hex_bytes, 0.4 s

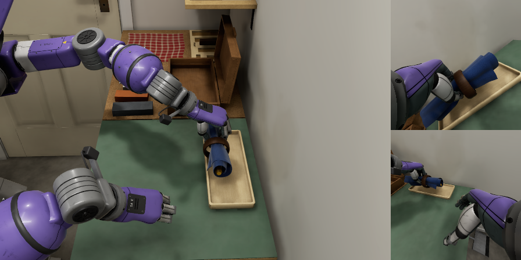R -103 646 489, -14 85 50, 99 14 4, 86, tips 15 -4 124, 21 97 125, 4 98 125, -13 98 122. L 72 693 740, 20 98 2, -98 20 5, 10, tips 17 -30 125, 20 -57 126, 4 -52 125, -13 -50 123. Base. Camera 1634, 1 66 75, 100 -2 0

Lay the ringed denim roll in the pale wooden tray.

7E57FB7F28067FB7F519880080080080080080080080080080080080086F70285D84D80980AFEC800800800800800800800800800800800800800800800
